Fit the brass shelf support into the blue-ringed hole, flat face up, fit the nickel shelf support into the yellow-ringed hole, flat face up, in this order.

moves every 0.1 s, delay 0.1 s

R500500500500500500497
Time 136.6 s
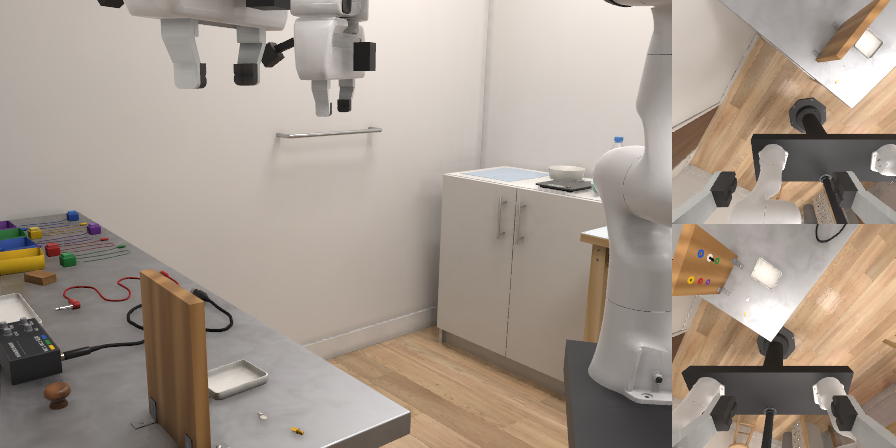C514 R501516472500600500530500596080e617464499 L479504378500600500530500595080e586465328

R499504498500496500500
R498512495500489500492
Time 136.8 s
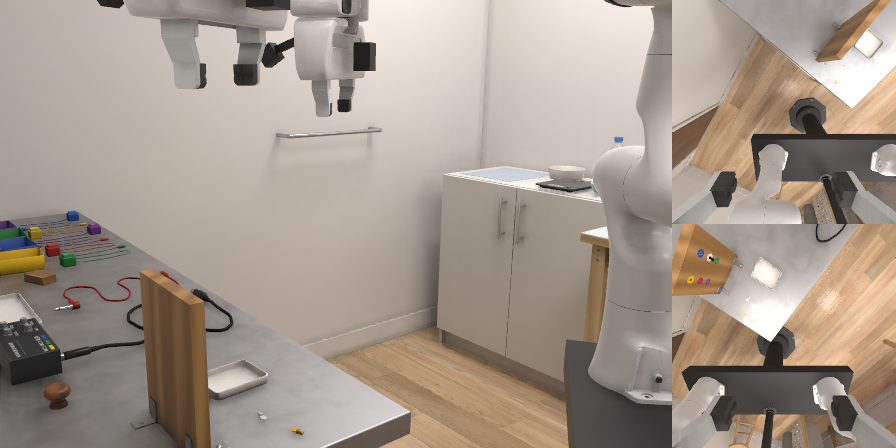C514 R501516472500600500529500596080e617464499 L479504378500600500530500595080e586465328

R497521492500482500500
R497527490500477500494
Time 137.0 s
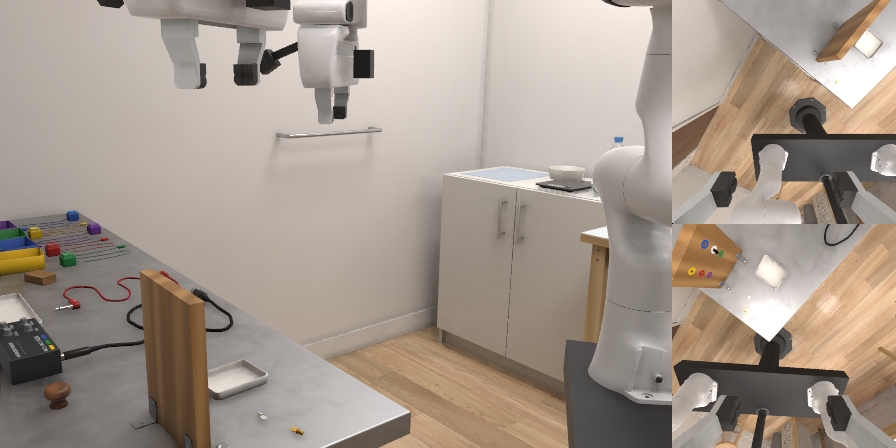C514 R500519470500600500518500598072e617465499 L479504378500600500530500595080e586465328

R496533487500471500500
R495538484500467500494
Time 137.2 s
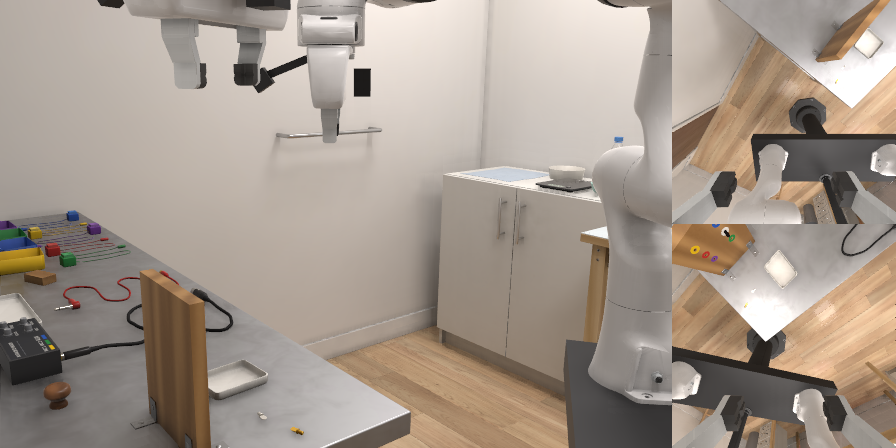C514 R499524469500600500504500600066e615465499 L479504378500600500530500595080e586465328

R495541483500465501500
R495541483500464501493
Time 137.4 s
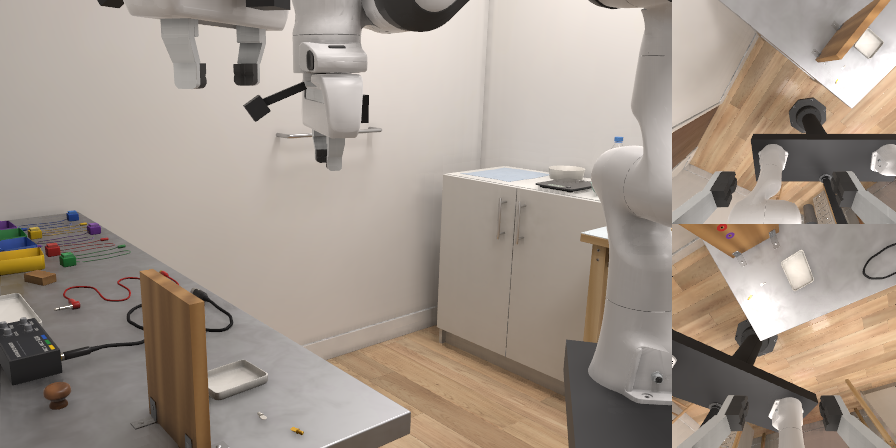C514 R498535464501600500471500596060e613465498 L479504378500600500530500595080e586465328

R495541483500464500500
R494541483500464500494
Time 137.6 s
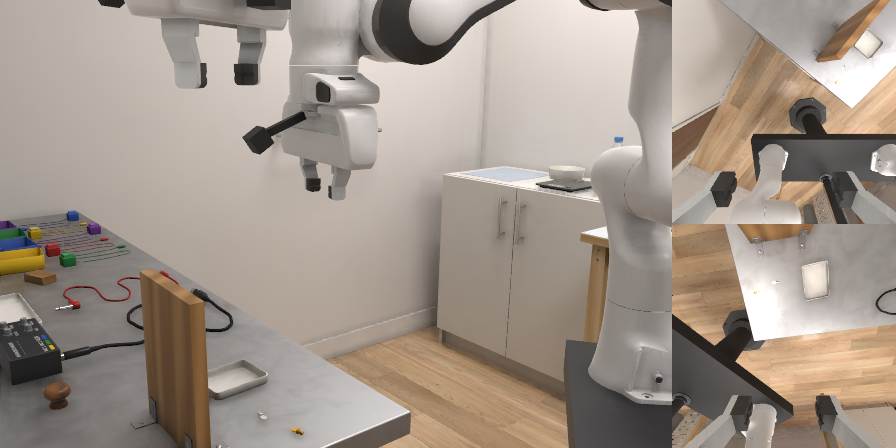C514 R497544461501600500445500584053e609466497 L479504378500600500530500595080e586465328

R494541484499464501500
R495541484499464501493
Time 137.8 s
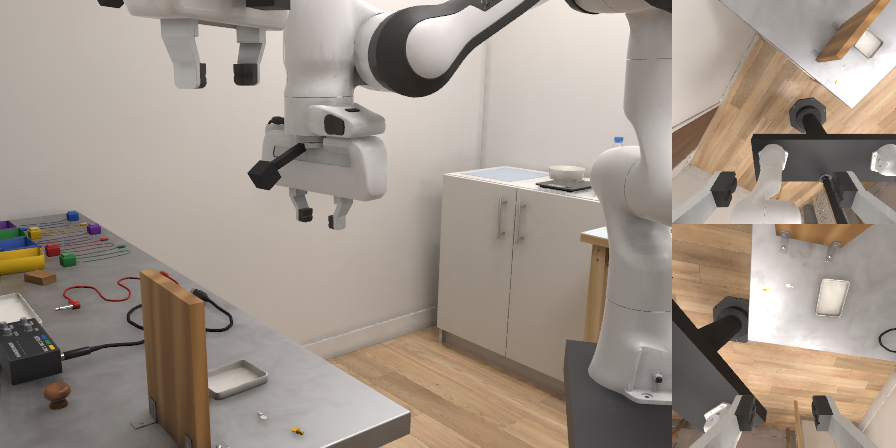C514 R495553457501600500424500564047e605467495 L479504378500600500530500595080e586465328

R495541484500465501500
R494541483500465501494
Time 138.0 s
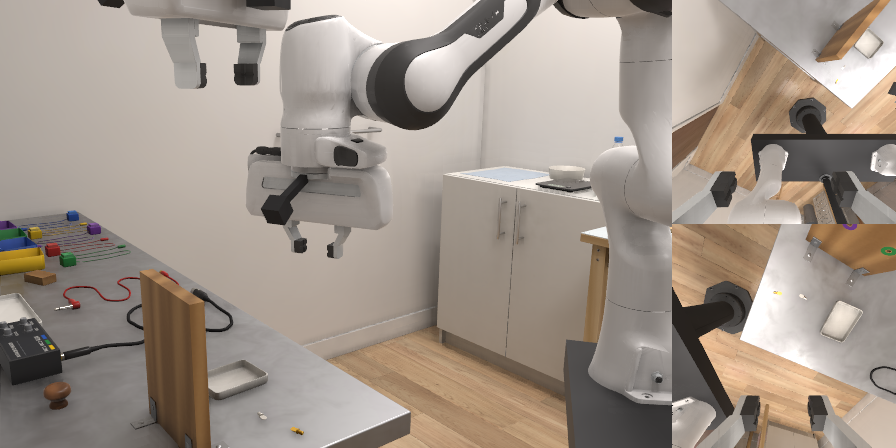C514 R495562453501600500408500540040e600469494 L479504378500600500530500595080e586465328

R494541484500464500500
R494541484499464500494
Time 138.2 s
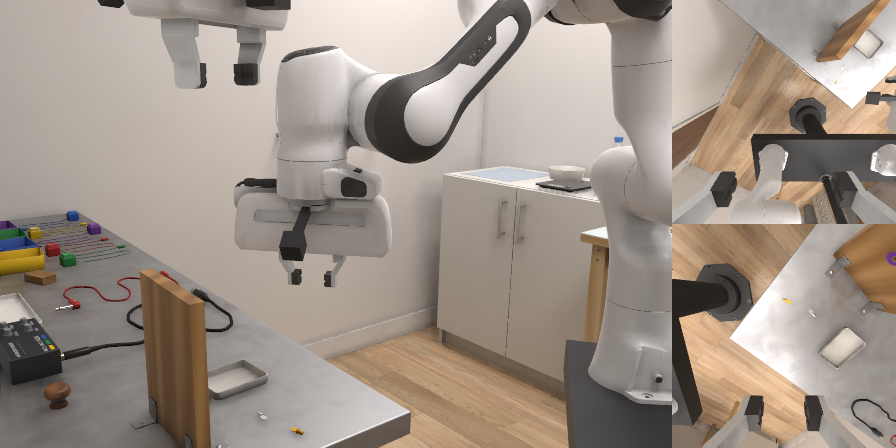C514 R493572449500600500401500513034e595471492 L479504378500600500530500595080e586465328

R494541484499465501500
R494541484500465501494
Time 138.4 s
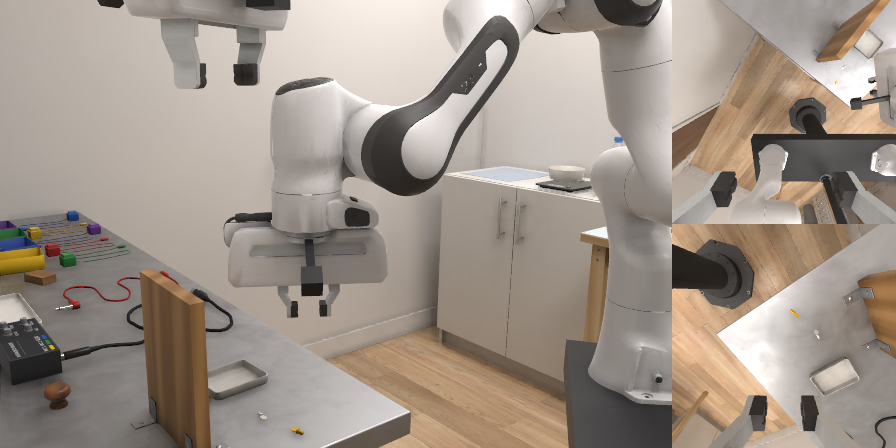C514 R492578447501600500400501491028e589474491 L479504378500600500530500595080e586465328

R495540484500465500500
R495539484499467500500
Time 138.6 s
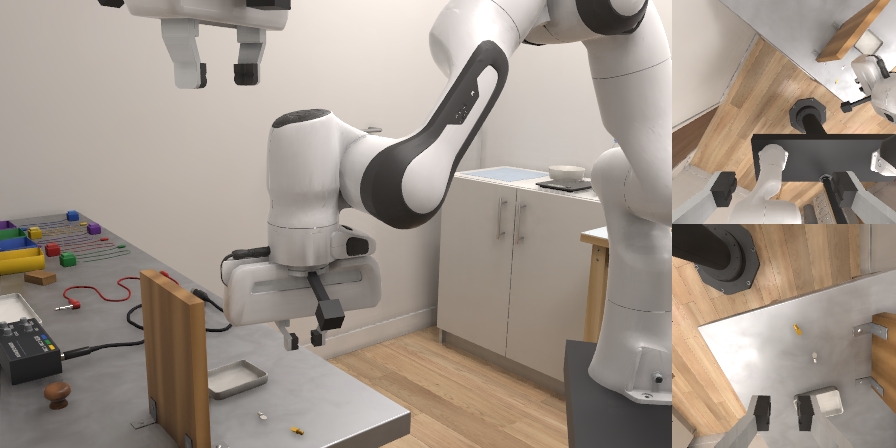C514 R491590442501600501409501458022e583478489 L479504378500600500530500595080e586465328

R494535487499472501500
R493531490500478501500
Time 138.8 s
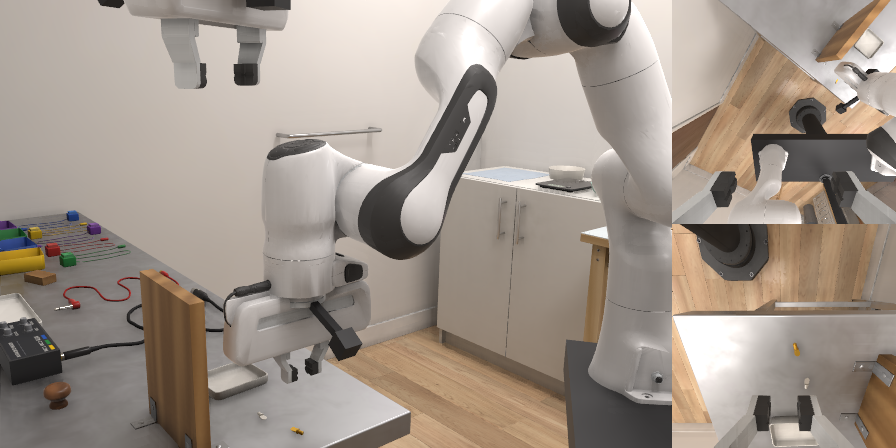C514 R490598439501600500423501436022e577483488 L479504378500600500530500595080e586465328

R493523493500485501500
R495516496499492500497
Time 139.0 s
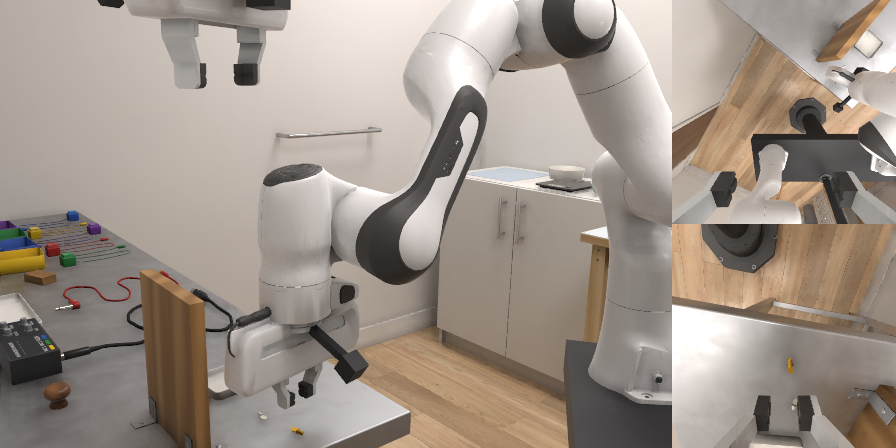C514 R489603437500600501432501427022e572487487 L479504378500600500530500595080e586465328

R497508498499497500497
R499503499500499501497
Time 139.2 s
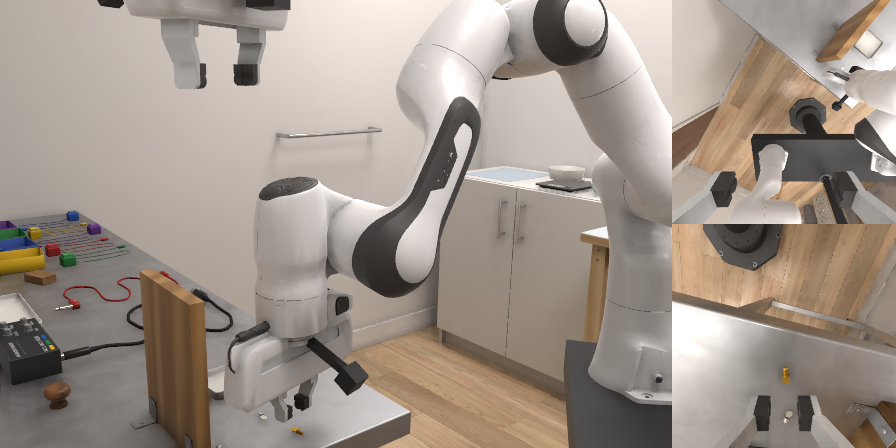C514 R487608436501600500438500422022e570490487 L479504378500600500530500595080e586465328

R500500499500500501497
hold
